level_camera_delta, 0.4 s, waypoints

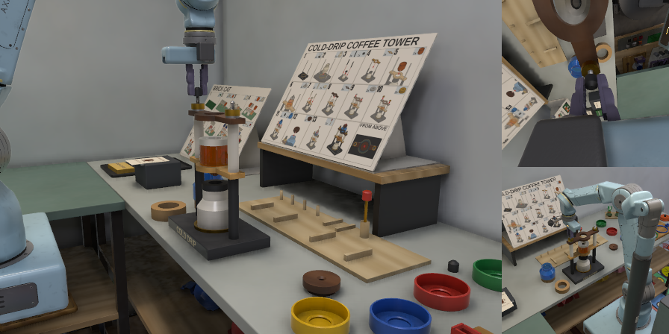R -106 42 969, 0 100 0, -90 0 -43, 16. Camera 1146, 0 21 98, 100 0 0

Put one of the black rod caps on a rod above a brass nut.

R500508500500501500494
